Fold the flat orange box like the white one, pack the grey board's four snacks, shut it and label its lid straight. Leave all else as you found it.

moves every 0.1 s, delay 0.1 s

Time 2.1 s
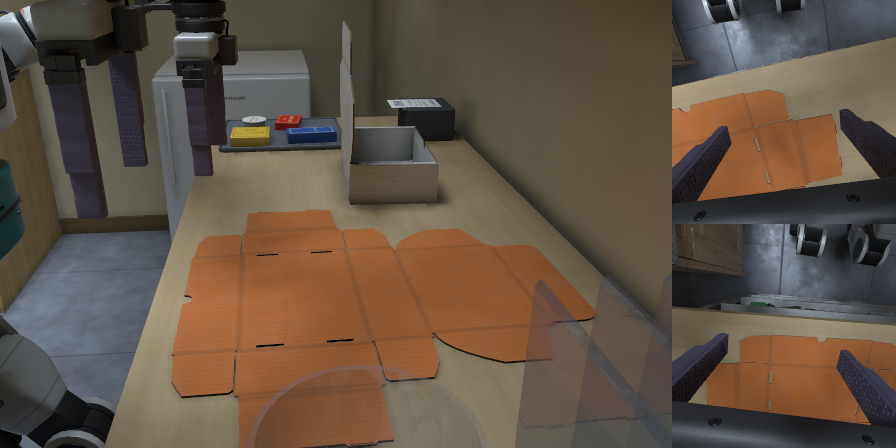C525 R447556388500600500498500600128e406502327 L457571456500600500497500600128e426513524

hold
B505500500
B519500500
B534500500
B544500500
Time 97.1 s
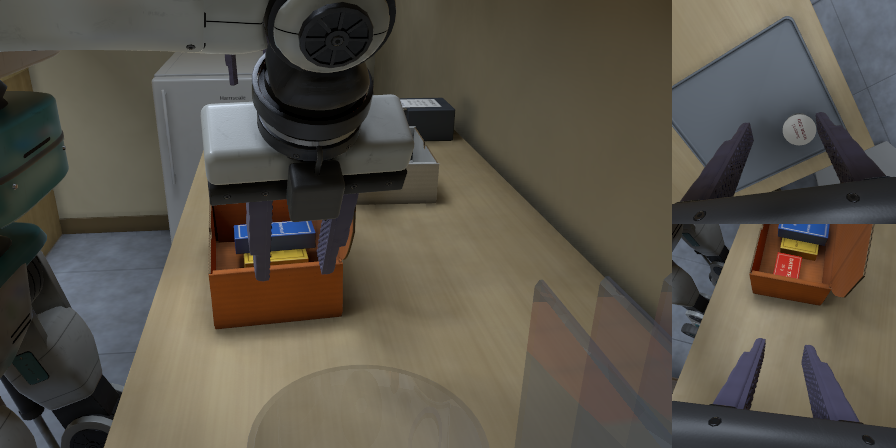C525 R492564363489585552598500521043e426505313 L454573596502600500403502524075e381517576

L499528519
L501510507501499500500
hold
hold
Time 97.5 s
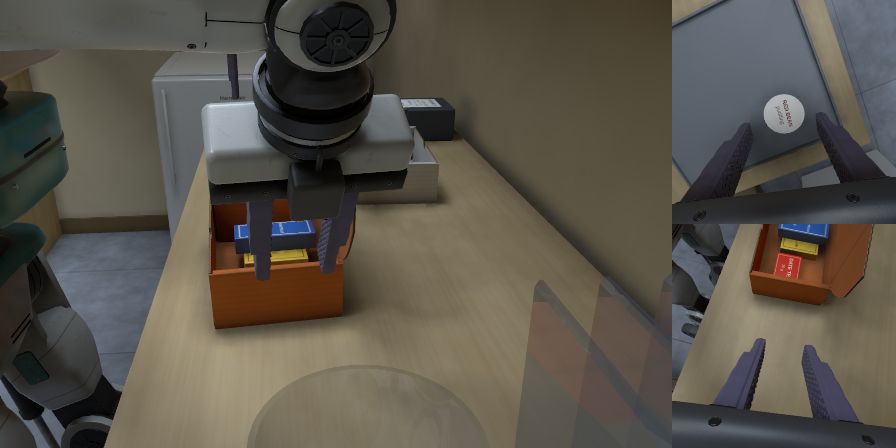C525 R492564363489585552598500521043e426505313 L453584605500600499401500516075e384517576

hold
hold
L500513500
L500526500
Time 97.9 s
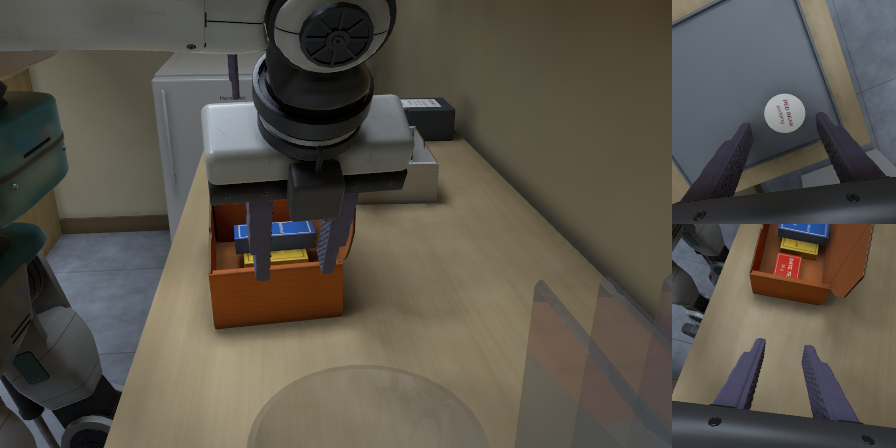C525 R492564363489585552598500521043e426505313 L454584605500600500401500516075e384517576

L500531501
L500529501
L500523500
L500515500500500500497
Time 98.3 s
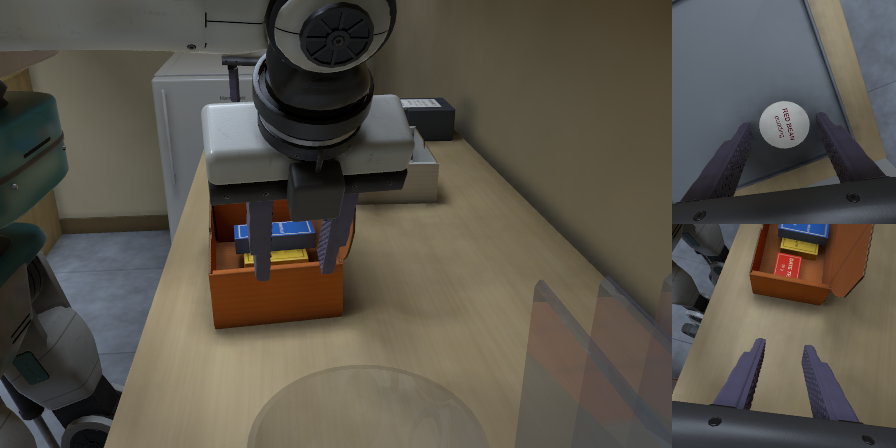C525 R492564363489585552598500521043e426505313 L453597606500600500401500516075e385518576

L500508500
L500502500500500499496
hold
L500499500500500500500
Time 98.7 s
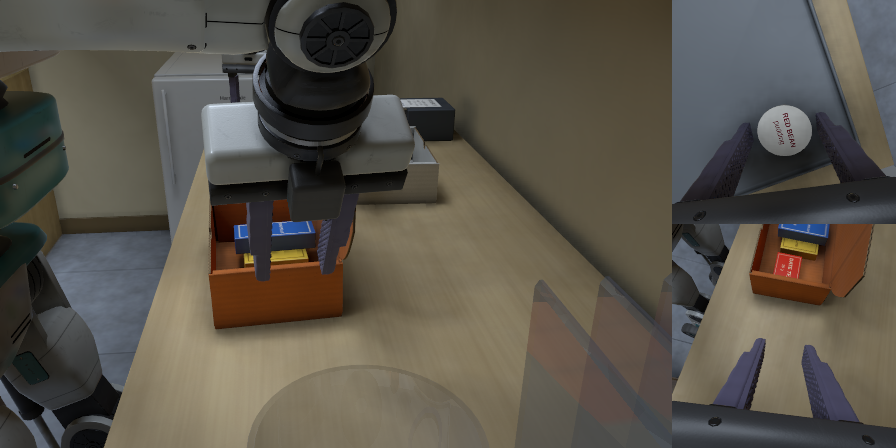C525 R492564363489585552598500521043e426505313 L453600606500600500401500516071e386518576

L500500500500500500497
hold
L500500500500500500497
hold
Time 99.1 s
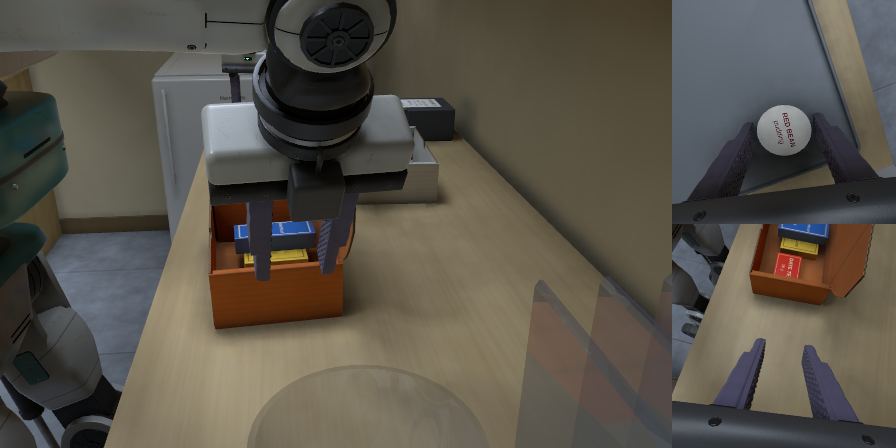C525 R492564363489585552598500521043e426505313 L453600606501600500401501516065e386518576

L500500500500500500497
hold
L500500500500500500497
hold
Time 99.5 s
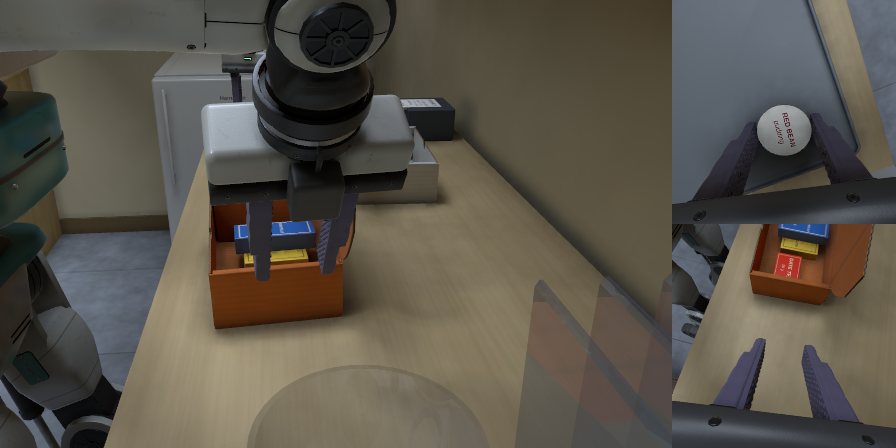C525 R492564363489585552598500521043e426505313 L453600606500600500401501516059e386518576

L500500500500500500497
hold
hold
L500500500500500500497
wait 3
L500496500
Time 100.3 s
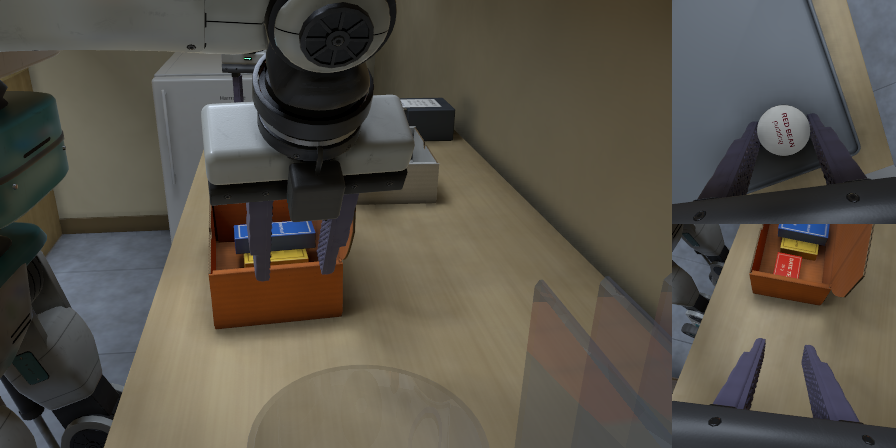C525 R492564363489585552598500521043e426505313 L453600606500600500401501516056e386518576

L500472499
L501447496
L502440484500499500500
L503447470500498501500
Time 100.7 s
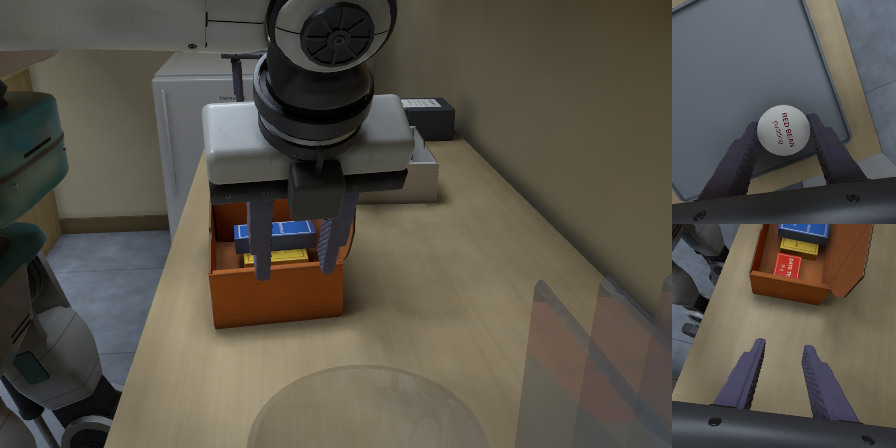C525 R492564363489585552598500521043e426505313 L454588605501600500401501516056e384517576

L505465453500497501500
L506483440500496501500
L506495434500495500500
L506499433499495500500
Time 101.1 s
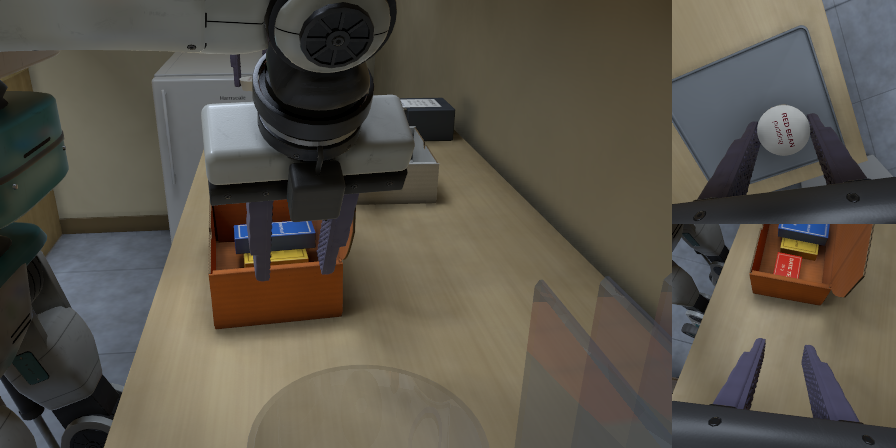C525 R492564363489585552598500521043e426505313 L456572586500600501401500512056e382517576

L506501433498496501500
L507501432498496501500
L507501432499496500500
Re499500500 L507501432499495500500e529490496
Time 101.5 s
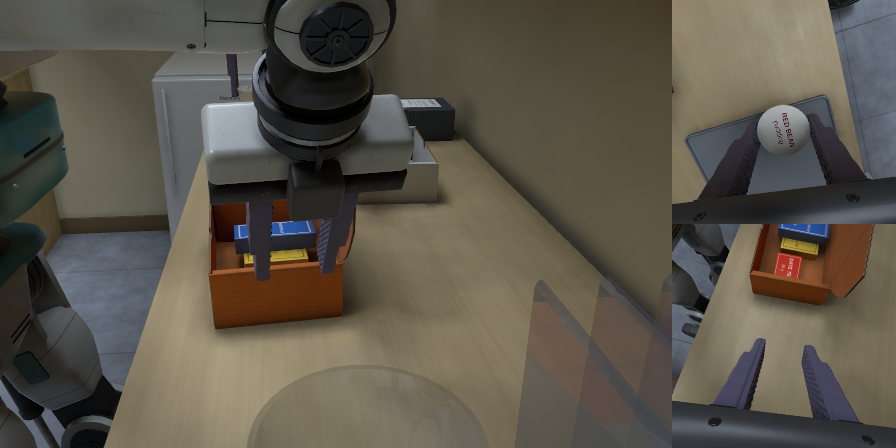C525 R492564363489585552598500521043e426505313 L459572558500600501400500505056e387516576

L507501432499495500500
L507500433499496500500
L506501433499496500500
L507501433499496500500e547487481
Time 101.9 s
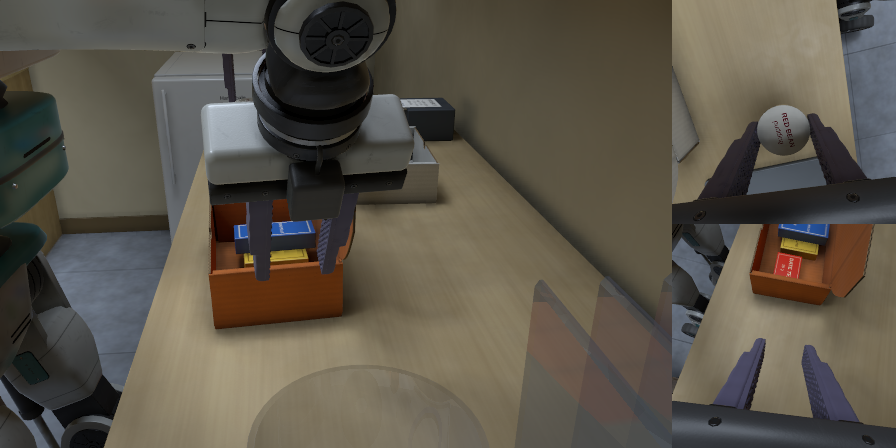C525 R492564363489585552598500521043e426505313 L462572529500600501400500498056e402512573

L507501432499496500500e550486475
L507500433499495500500e550489470
L507500433499496500500e549488464
L508501433498496500500
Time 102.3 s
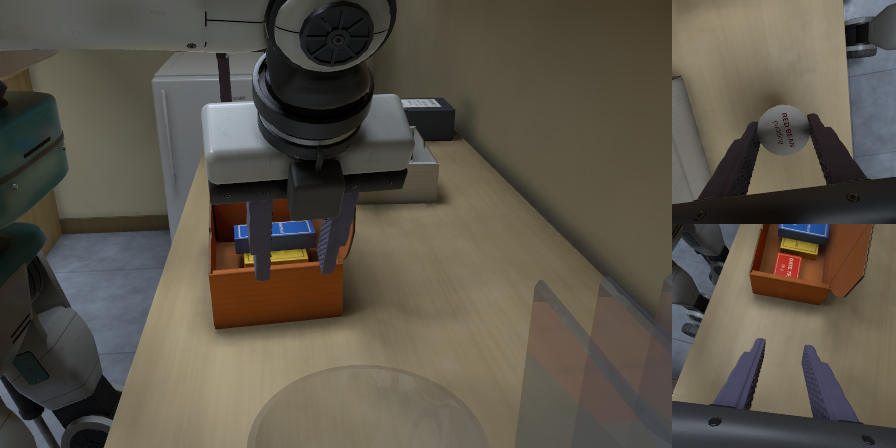C525 R492564363489585552598500521043e426505313 L465572500500600501400500492056e424506562

L509502434499497500500
L510503434499497500500
L511502434
L512502434499499500500e530496442
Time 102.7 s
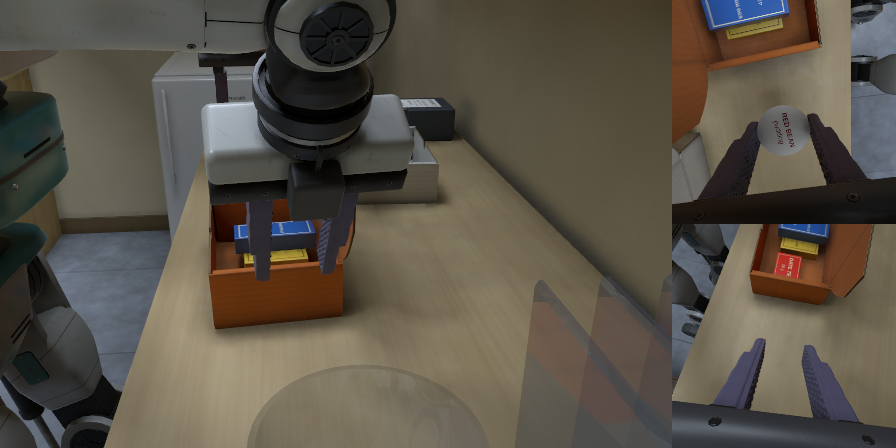C525 R492564363489585552598500521043e426505313 L469573471500600501401500487056e444503541

L512503434499499499500
L513504434499499499500
L513504435499499499500
L513504436499499499500
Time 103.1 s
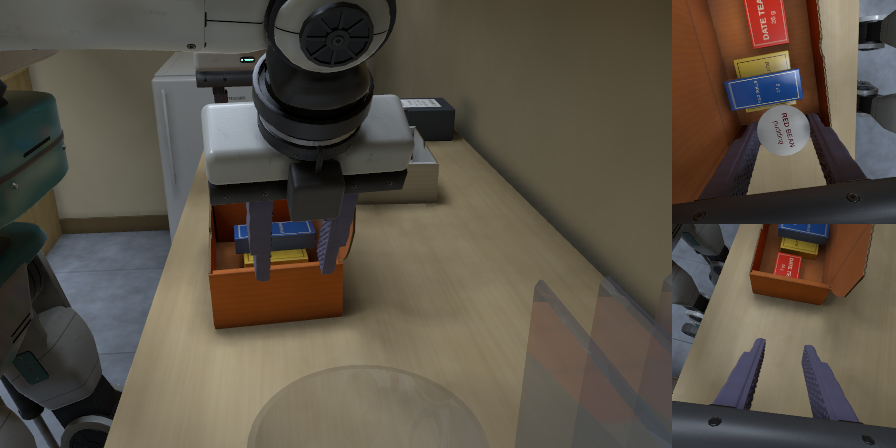C525 R492564363489585552598500521043e426505313 L474574442500600501401500485056e455502514

L512510439499499499500
L511516447499499499500
L507513469
hold
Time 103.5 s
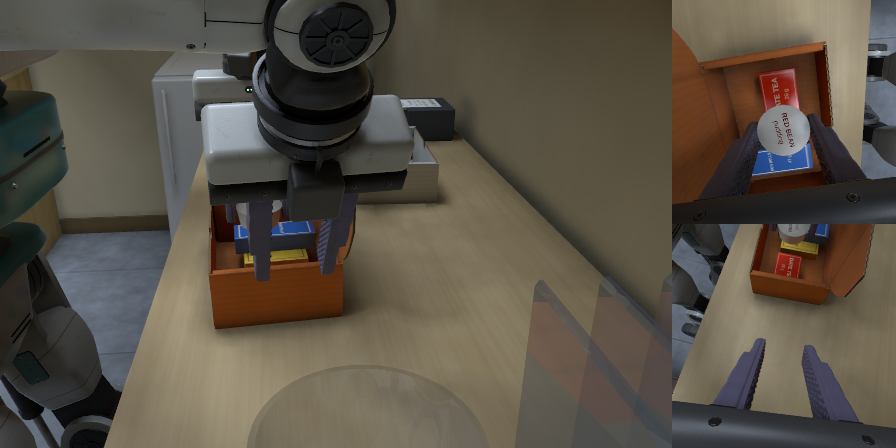C525 R492564363489585552598500521043e426505313 L478579416499600501401499483056e457506488

hold
hold
L501513500
L501526500
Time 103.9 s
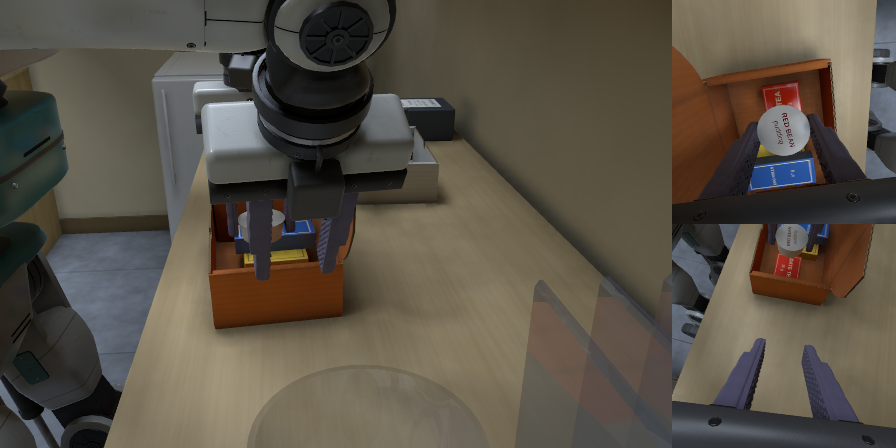C525 R492564363489585552598500521043e426505313 L479580414500600500401500483056e457507486

L501531501
L501529501
L500522501
L500514500
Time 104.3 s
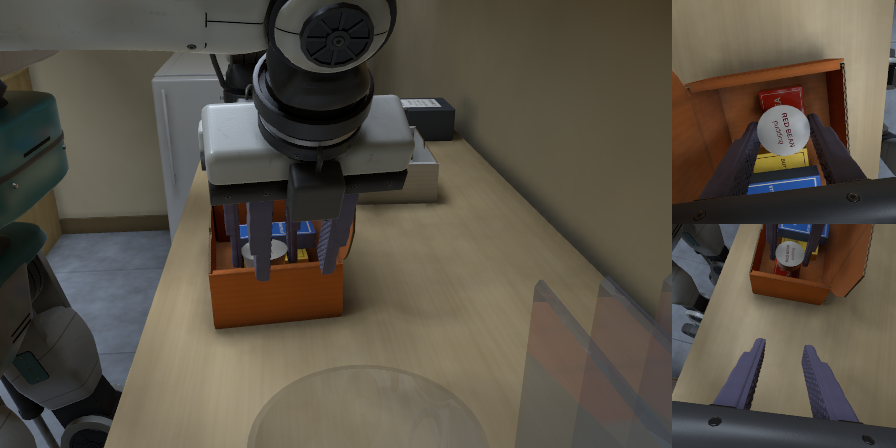C525 R492564363489585552598500521043e426505313 L479590414500600500401500483056e457514485

L500507500
L500502500500500500512
hold
hold
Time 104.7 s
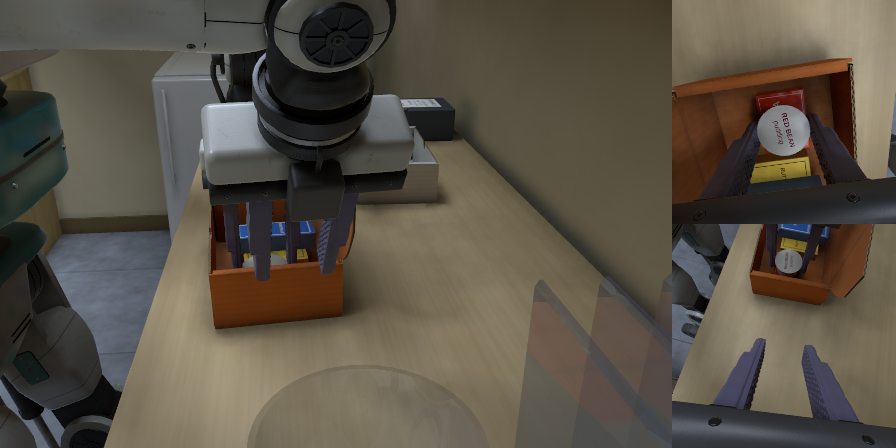C525 R492564363489585552598500521043e426505313 L479596414500600500401500483056e457516485

hold
L500496500500500500497
L500478500
L500459502
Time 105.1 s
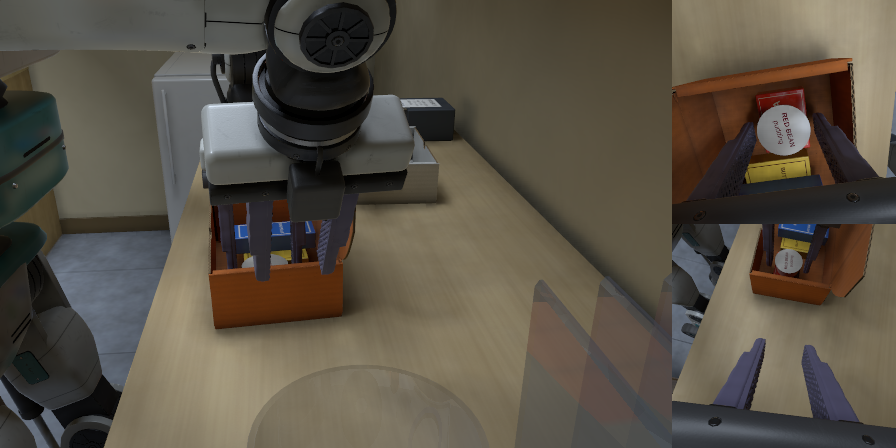C525 R492564363489585552598500521043e426505313 L479595414500600500401500483068e457515485

L496451510499500500500
L491454520498500500497
L487463535496500500500
R502500503 L483472547495500500497
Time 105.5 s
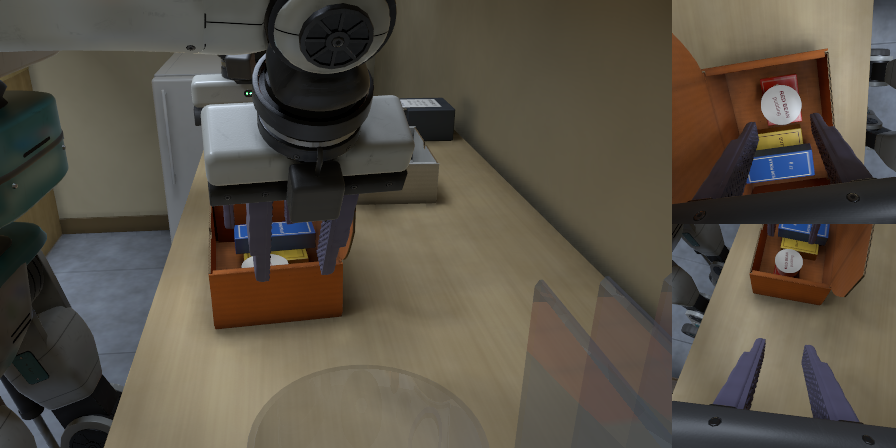C525 R492564363489585552598500521043e426505313 L478576419501600498401501483062e457505492

R513500516500501500500 L485476554494500500500e489486569
R524500531500502500500 L490477556494500500497e483491569
R530500538499502500500 L499478557495500500500
R529500540499502500500 L507478557495500500497
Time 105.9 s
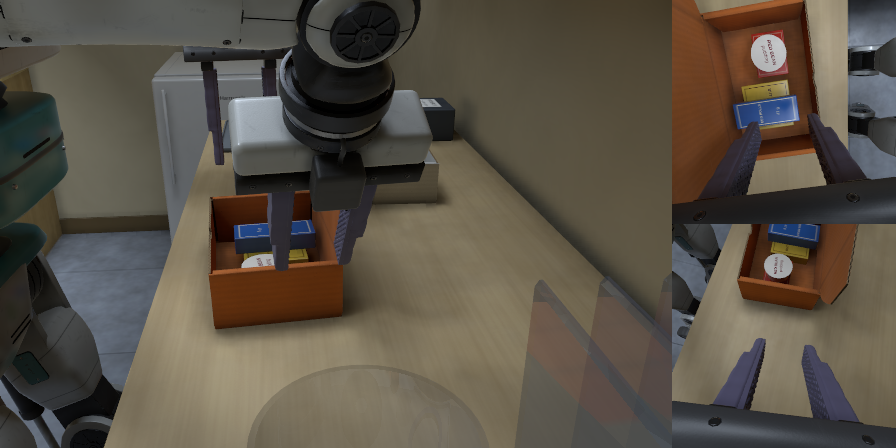C525 R497564370490585552598500520043e431504317 L472565440503599489401501483056e453499521

R521500542500502500500 L512478557495500500500
R510500544 L516479554495500500497
R501500546 L527483546496500500500
R494500547e508493512 L540487534497500500497
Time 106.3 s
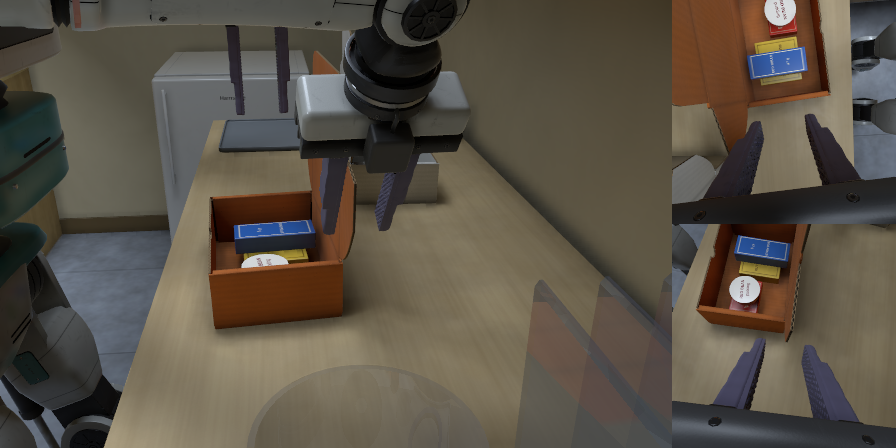C525 R506564388490585552598501518043e442503328 L476555465504598480401500483050e441501544

R492500547e507492512 L551492521498500500500
R493499544e508494513 L554498509499500499497
R495500527e505497508 L535511500500500499500
R498500509 L513524495499500499497
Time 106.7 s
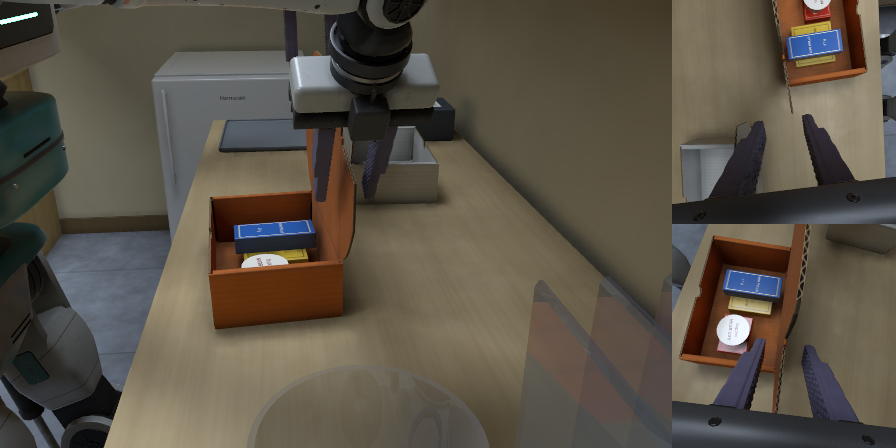C525 R503564409491585552598500517043e446501334 L496551475504597476401499483044e442502543

L501529493
L499527493499500499497
L500517496
L500506499500500500497
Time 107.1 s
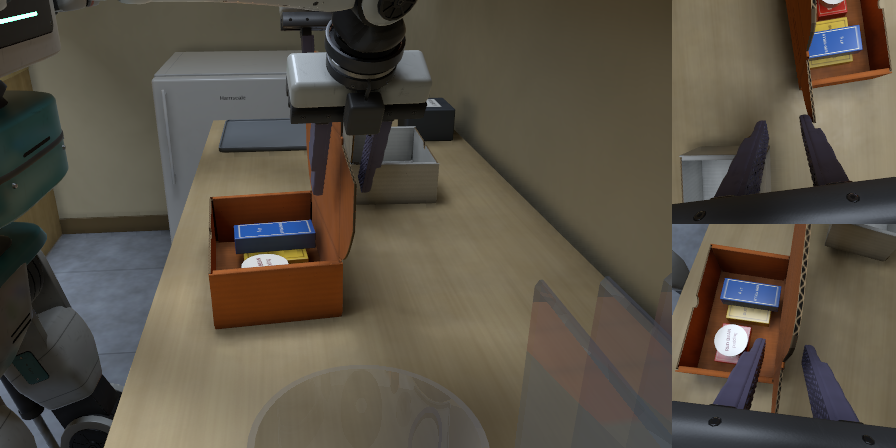C525 R503564411491585552598500517043e446500335 L499562473504597475401500484038e444507542

hold
L500500499500500500497
hold
L500500500500499500497
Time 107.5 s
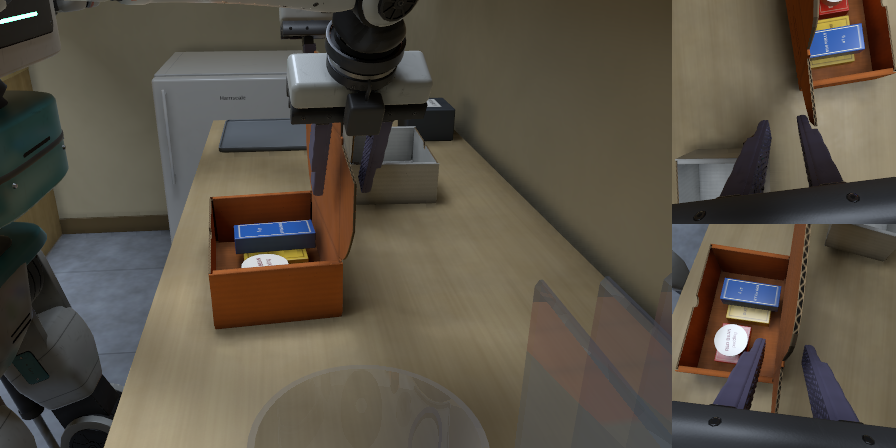C525 R503564411491585552598500517043e446500335 L499563473504597475401500484032e444508543

hold
L500499500500500500497
hold
L500500500500500500497
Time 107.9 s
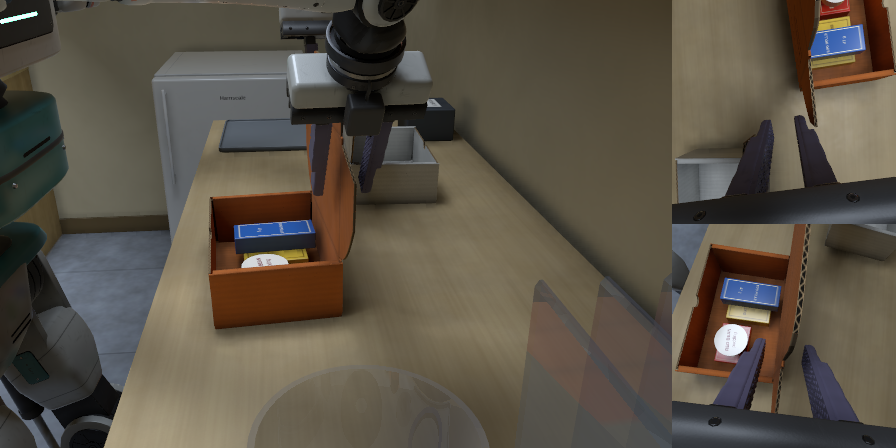C525 R503564411491585552598500517043e446500335 L499563473504597475401500483026e444508543

hold
L500500500500500500497
hold
R499500499500500500460 L500500500500500500494
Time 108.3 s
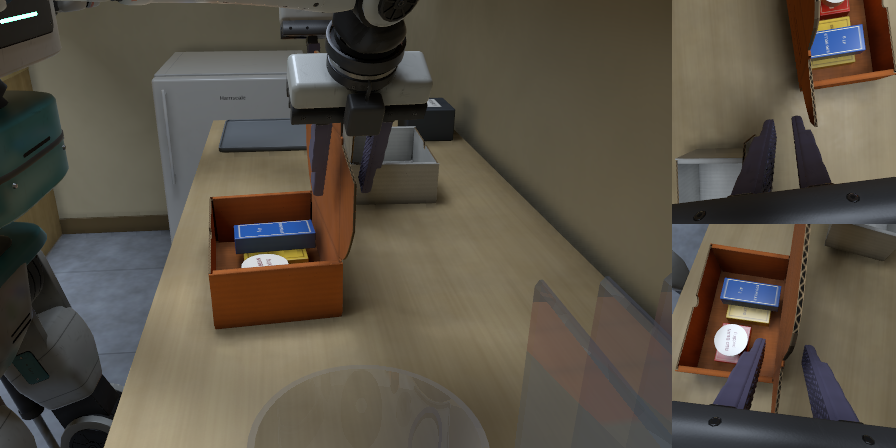C525 R503564411491585552598500517043e446500335 L499563473504597475401500483020e444508543

R498500499500500500460 L500500499
R498500498500501500460
R497500498 L500500498
R497500498 L498500498500501500516
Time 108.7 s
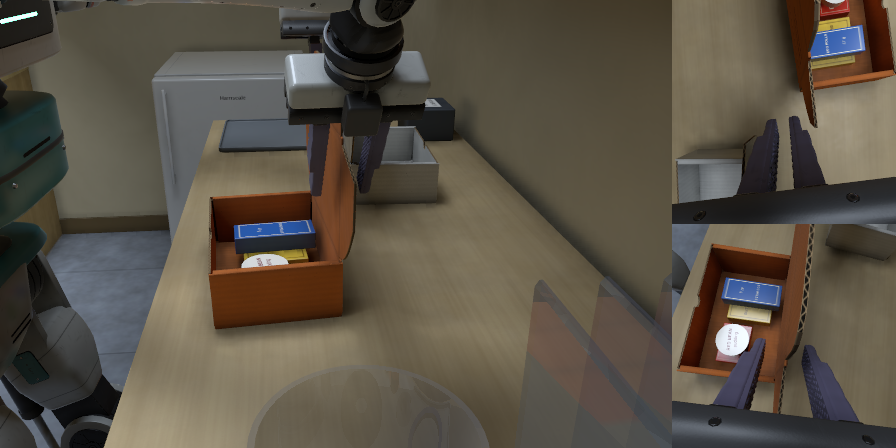C525 R502564410491585552599500517043e446500334 L499563472504597475401500483014e444508542

R498500499500500500471 L487500496
L477501494499500500523e491496511
L476500489494500499500e488501516
R500500500500500500500 L481501483490500499516
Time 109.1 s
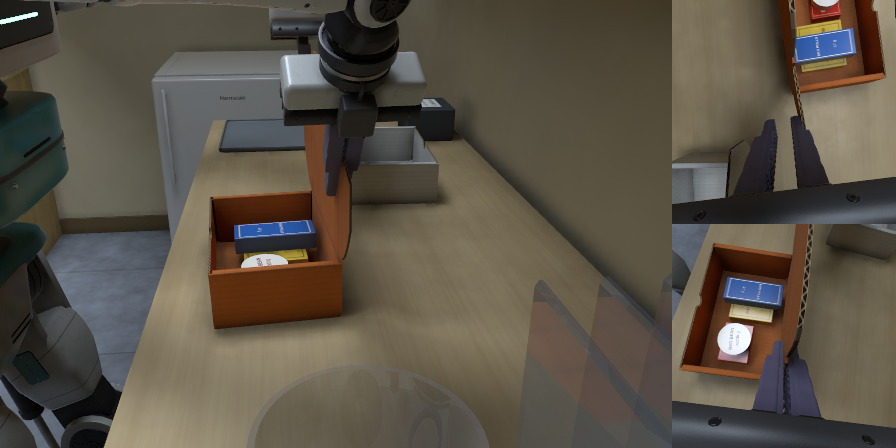C525 R501564410491585552599500517002e445500333 L494563471505596474401500483028e442507544

L489501480488500498500
L496501481488500498500
L500501482488500499500
L501501481488500499500
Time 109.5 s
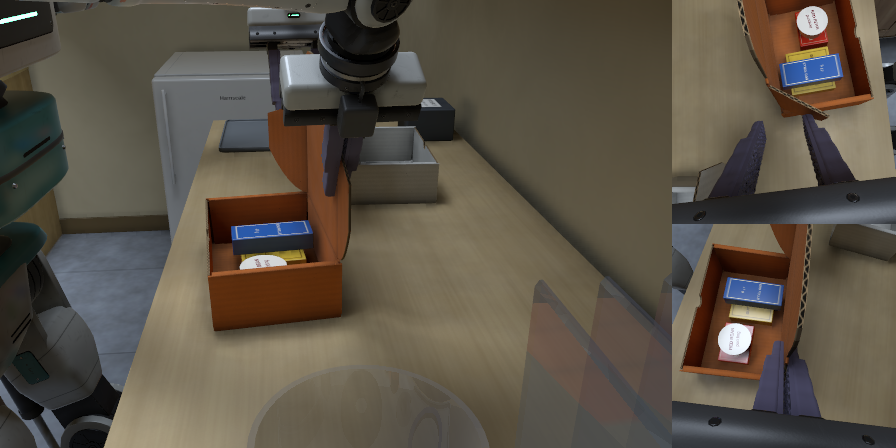C525 R501564409490585552598500518002e445500333 L489564463508591459401501483044e438511550

L502501480491500499500
L503500479496500499480
L504500478
L505500481499500499462
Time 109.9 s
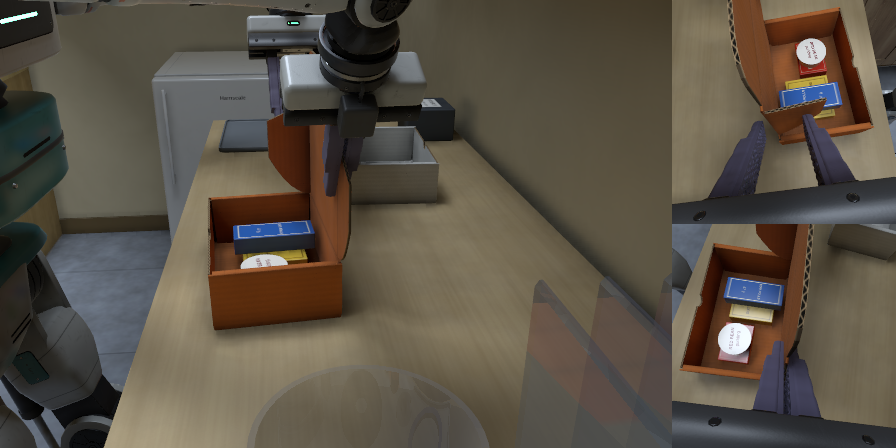C525 R501564409491585552598500517002e445500333 L489564455508585448401500484044e439515549

L506500490
L507500497
L506500499
R502500501500501500532 L505500499500500500500
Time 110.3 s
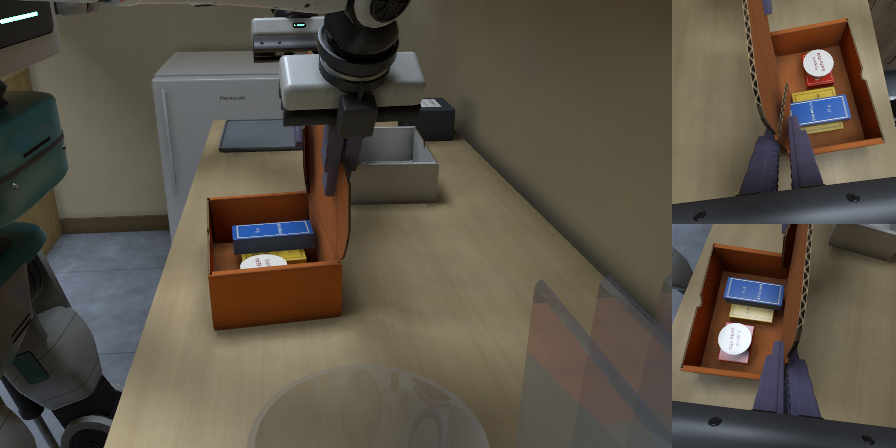C525 R501564410490585552598500518002e445500333 L492564450509585448401501483007e442515546

R501500501500501500500
L502500500500500500497
hold
hold
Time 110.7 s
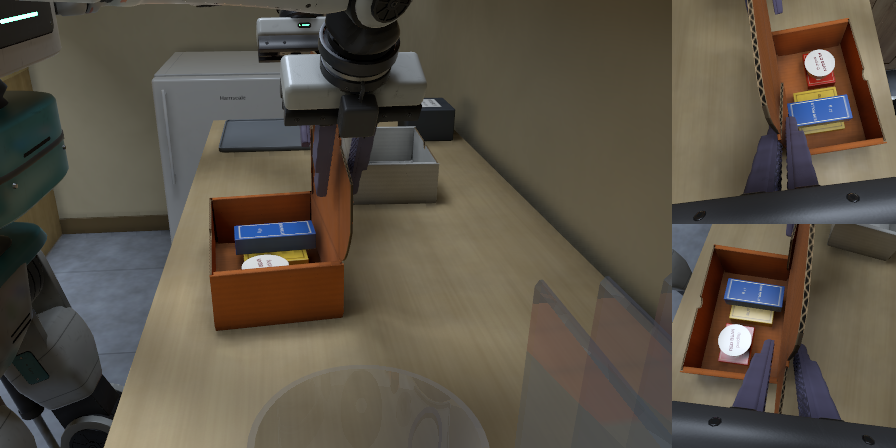C525 R501564410491585552598500517033e445500333 L493564450509585448401500484006e443515545

hold
L501500500500499500506
hold
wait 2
R500500497
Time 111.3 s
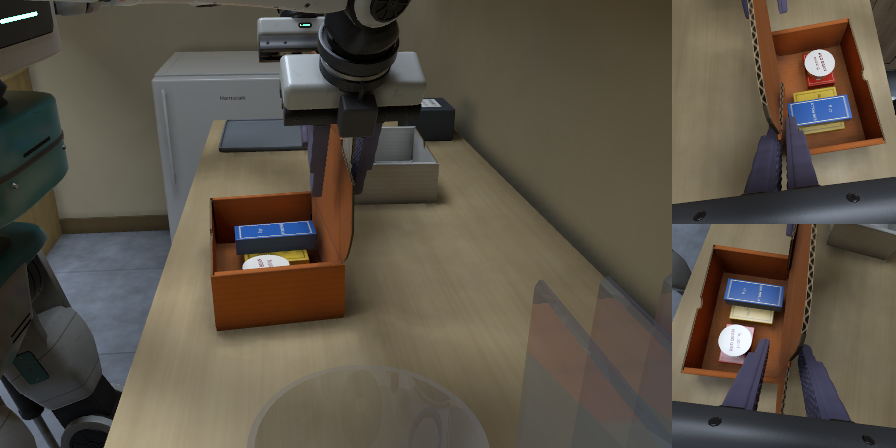C525 R501564410491585552599500517034e445500333 L494564450509585448401500484006e443515545

R503500479
R507500460 L500500500
R508500451
R510500453500500500505
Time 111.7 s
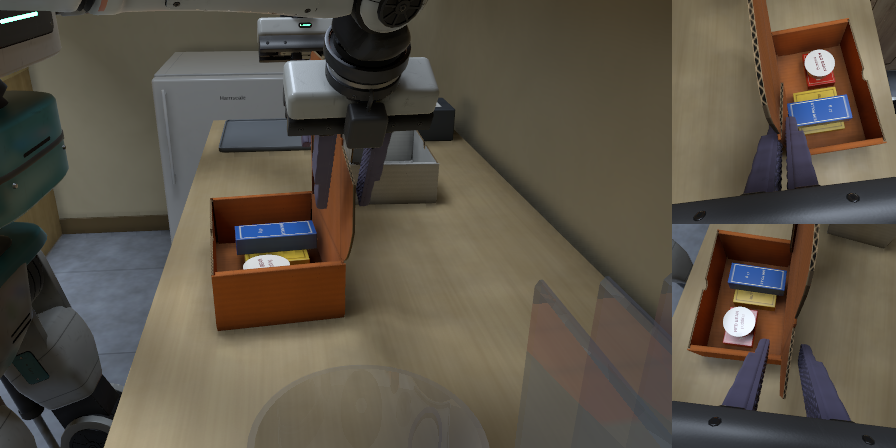C525 R503564398491585552599500517034e443501330 L494564450509585448401500483006e443515545

R521500466
R532500483500500500510e519503523
R531501506e524501532
R520501521
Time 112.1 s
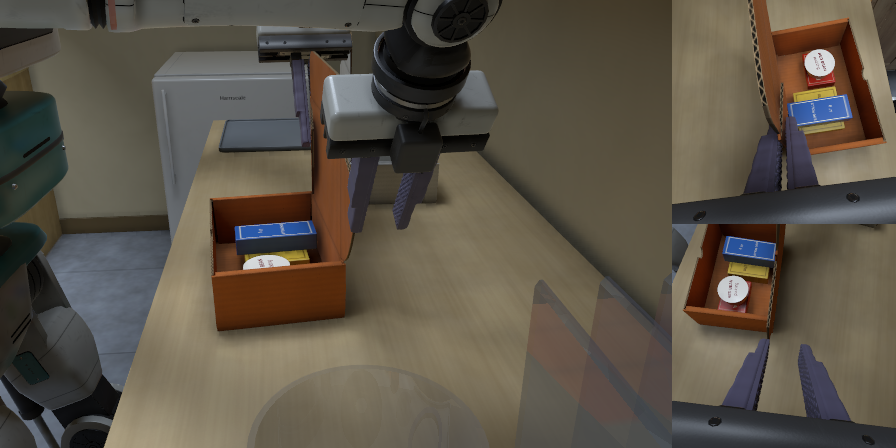C525 R513564386491584553599500517038e445504332 L494564450509585448401500483006e443515545

R498500516
R477500504
R468499503
R467499511
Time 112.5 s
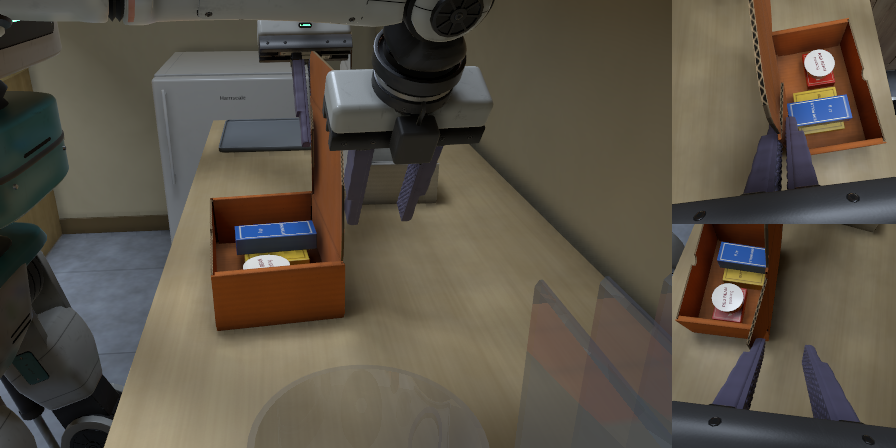C525 R510564391491585552599500517044e446503333 L493564450509585448401500484006e443515545

R472500522
R479500528
R487500528
R493499525500500501480e504494507
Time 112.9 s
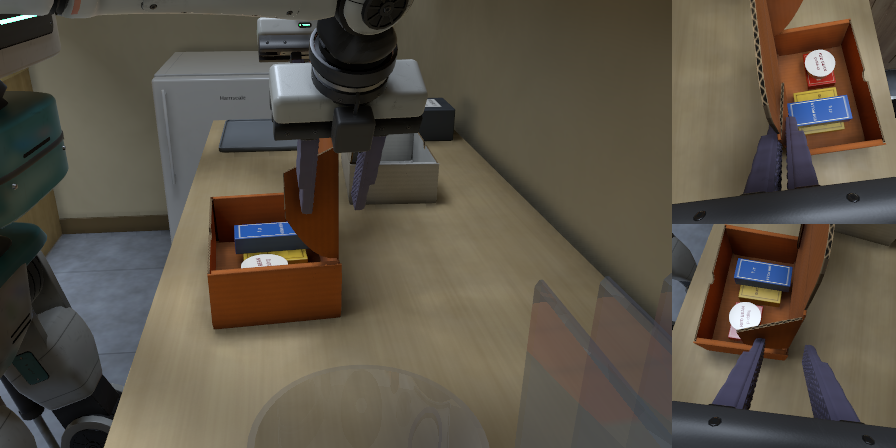C525 R499564400492585552599500517044e440502327 L493564450508585448401500484006e443516545

R496499522e506494509
R498500519501500500462e505497507
R502501512 L500500499
R505500506
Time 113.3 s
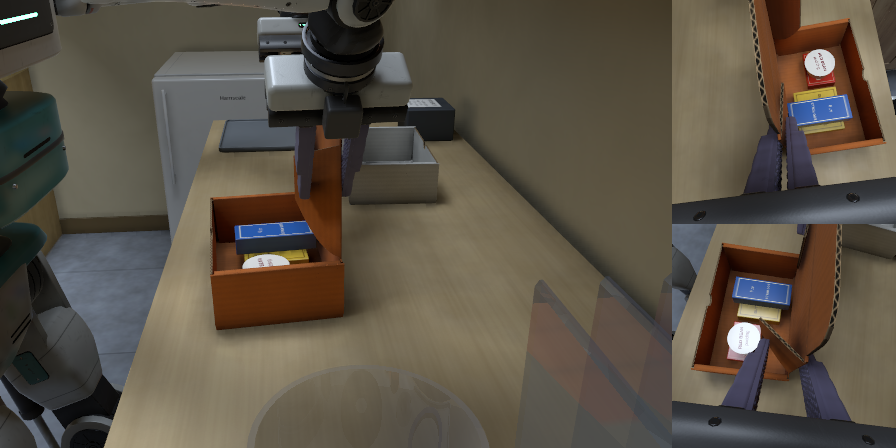C525 R498564408491585552599500517024e443500330 L493564450508585448401500484007e443515545

R505500503
R506500503
hold
R502500501500501500497
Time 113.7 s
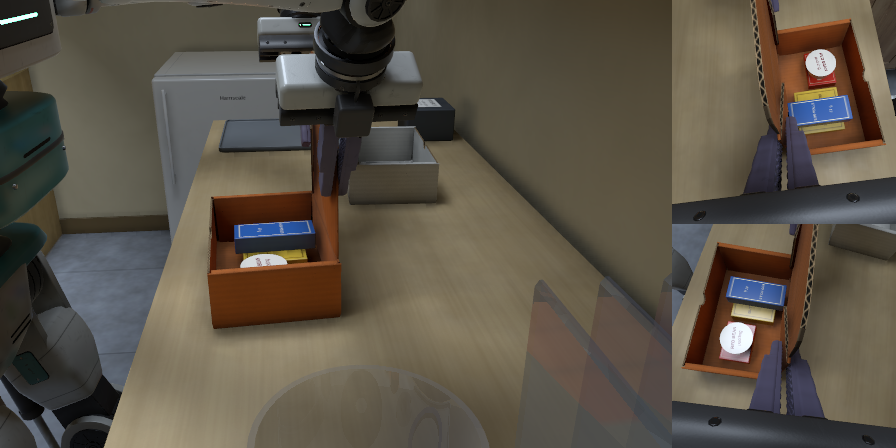C525 R500564409491585552598500517006e444500332 L494564451509585448401500484006e443515545

hold
hold
hold
R501500501501501500506
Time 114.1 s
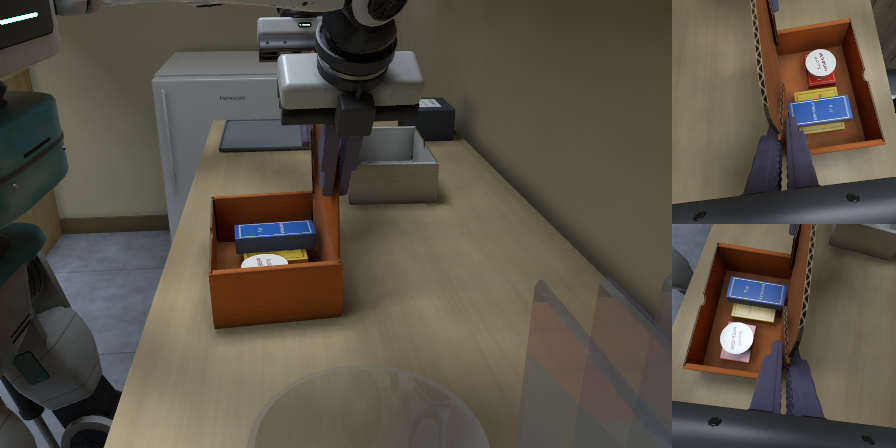C525 R500564409490585552598500518005e445500333 L494564451509585448401500484006e443515545

hold
hold
R502500501501501500514 L501500498499500500514
R501500501500501500540 L500500498499500500540
R496501499 L496500499
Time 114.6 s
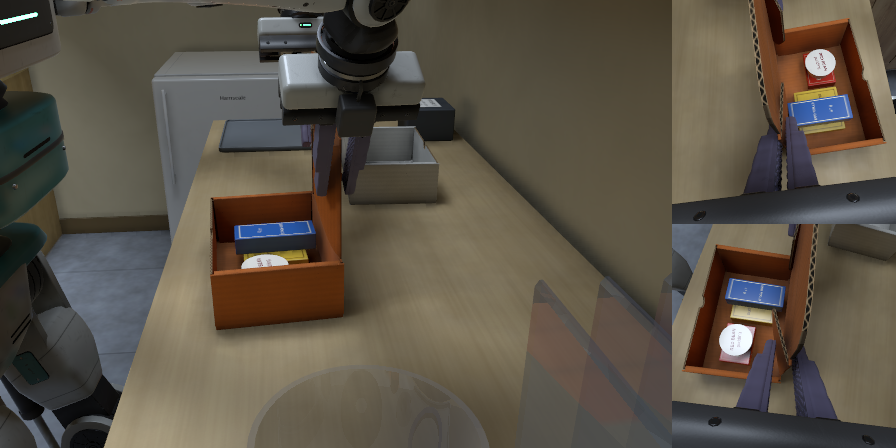C525 R501564410491585552599500517030e445500333 L494564450508585448401500484006e443516545

R491500498 L491500499
R492500496 L490500501
R495500493 L493500504
R499500486 L495500512
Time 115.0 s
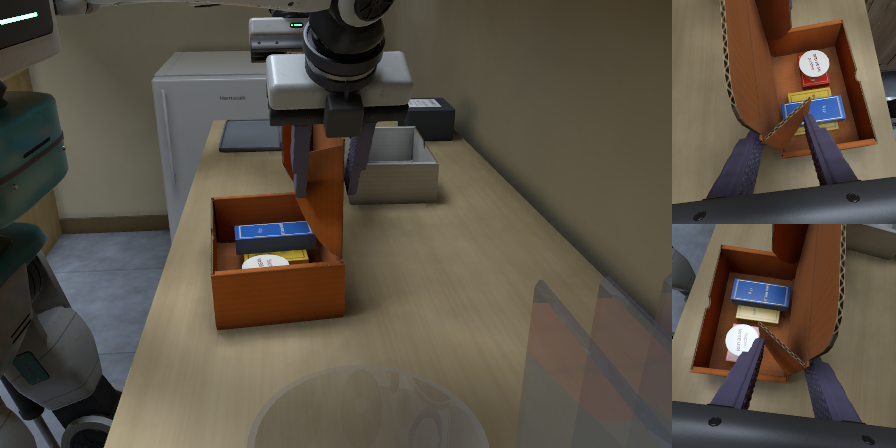C525 R498564409491585552599500517046e443500331 L490564450509585447401500484046e441516546

R502500480 L496500520501500500500
R504500476 L496500525506500501500e491491510
R506497476499499499524 L494500525510500502514
R511476487491495496500 L486505515506500501500
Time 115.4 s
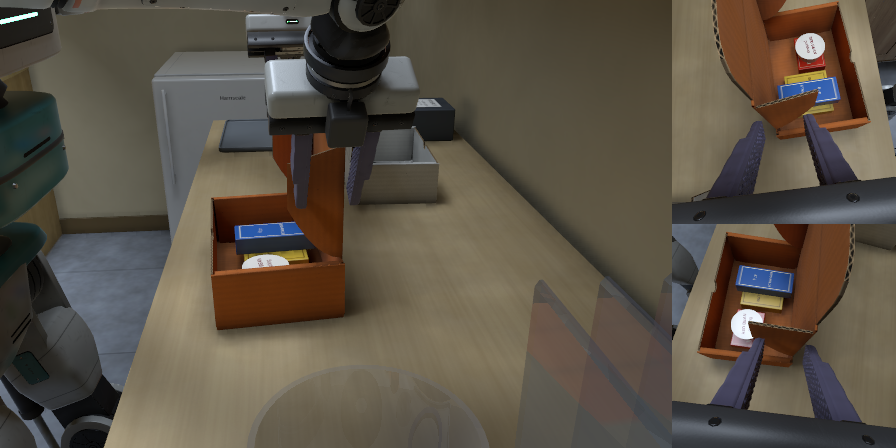C525 R499564400491585552599500517046e441501327 L489564459508587452401500484046e438514551

R517453501483491492500 L478512504499500500528
R520440510478488490500e515454547 L474516500495500500500
R519440511477488490500 L474516498495500500509
R517444517479489490500 L478519495496500499500
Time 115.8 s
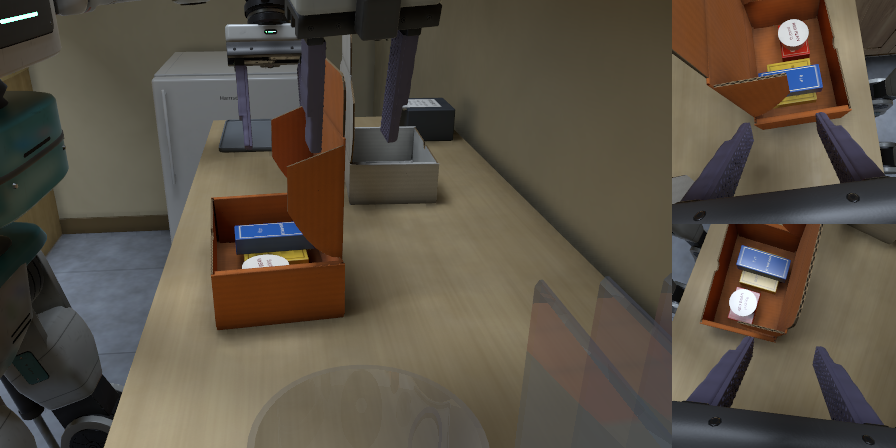C525 R505547399495594533596495529070e444489338 L480568461508587452401500483074e433515556

R514451528481490491500 L483522493497500499500
R506468544486493494500 L490525492498500500500
R499486557492496496500 L497525491
R495496561496498497500 L500516493
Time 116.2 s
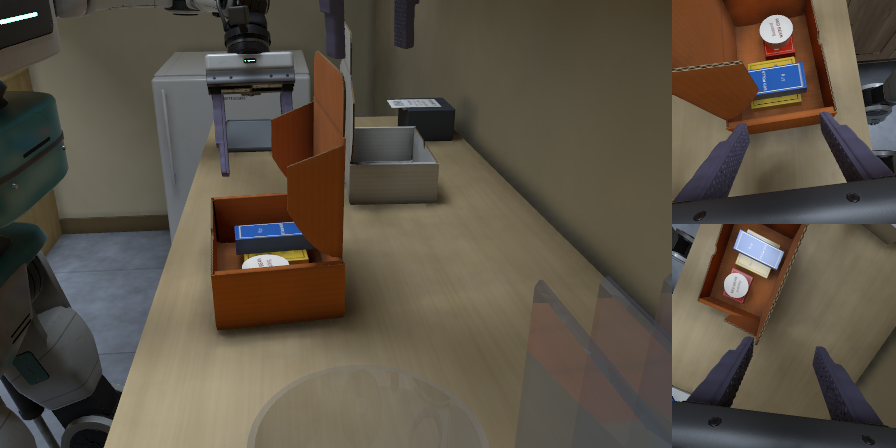C525 R510526415505600505589494545070e448476364 L473579458509585448401500483083e429520559

R494498558497499498500 L500506498
R495499537e498499534
R498501513
hold
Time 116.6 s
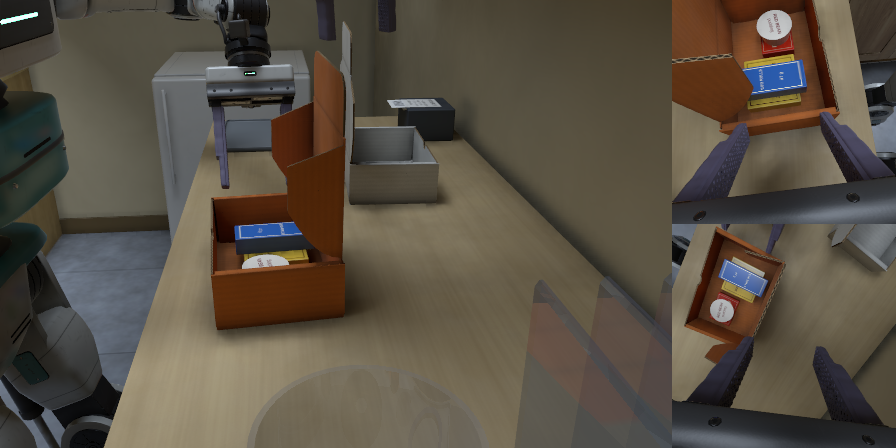C525 R508526435507600500588494546070e449476385 L473582457509585448401500483083e430522558

R501500498
hold
hold
R500510499500499500500 L501506499
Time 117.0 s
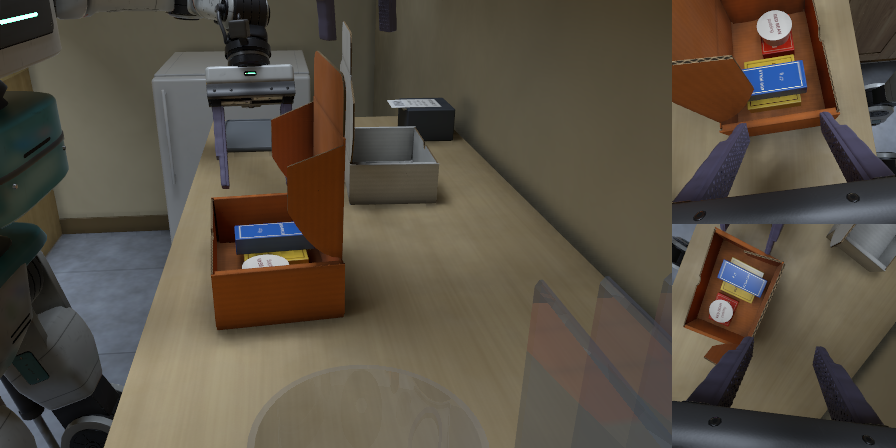C525 R508526434507600501589493546070e449475385 L473582457509585448401500483083e430522558

R500519499 L502512498500499500500
R499517499500499500500 L502513498
R496511499 L501511499
R490508498500500503500 L500507500
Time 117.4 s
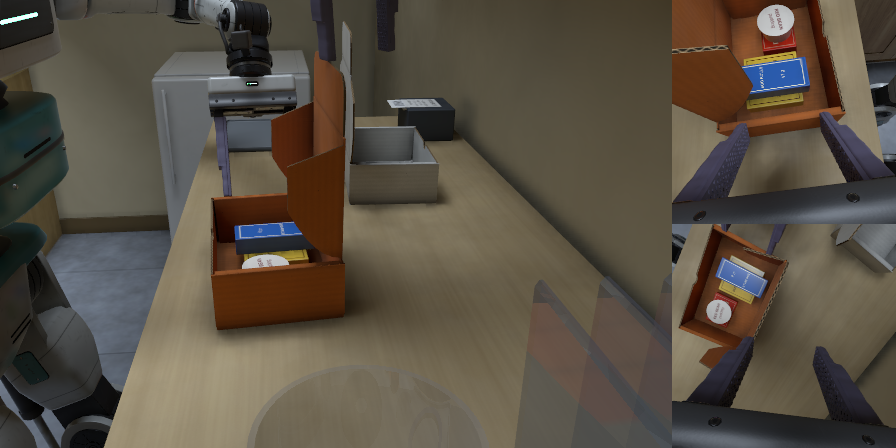C525 R508532434507600501588493547070e450476382 L474585456510585448402500482083e431524557

R486511498499501506500
R485513497499503507500
R485515496499505507500
R486517496499507507500
